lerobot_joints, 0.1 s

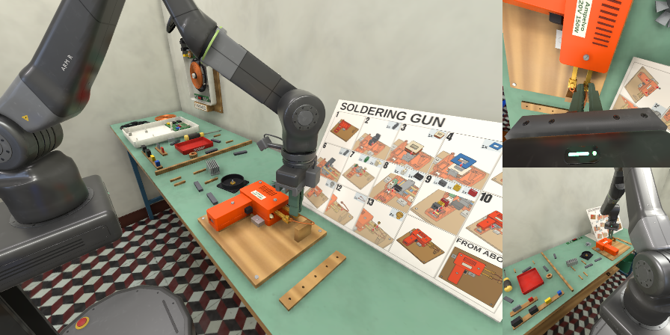R joints 34 56 72 0 52 -142, 507 -381 65, 0 0 -100, 95 32 0, 8. Torso joints 487. Base. Camera 179 -667 402, 52 72 -47, 79 -61 -5
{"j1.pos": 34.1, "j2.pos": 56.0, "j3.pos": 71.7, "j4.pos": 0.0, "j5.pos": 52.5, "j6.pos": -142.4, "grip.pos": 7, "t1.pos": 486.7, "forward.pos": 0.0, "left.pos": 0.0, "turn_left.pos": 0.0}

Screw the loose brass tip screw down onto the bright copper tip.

{"j1.pos": 34.1, "j2.pos": 55.8, "j3.pos": 71.9, "j4.pos": 0.1, "j5.pos": 52.3, "j6.pos": -153.7, "grip.pos": 21, "t1.pos": 486.7, "forward.pos": 0.0, "left.pos": 0.1, "turn_left.pos": 0.0}
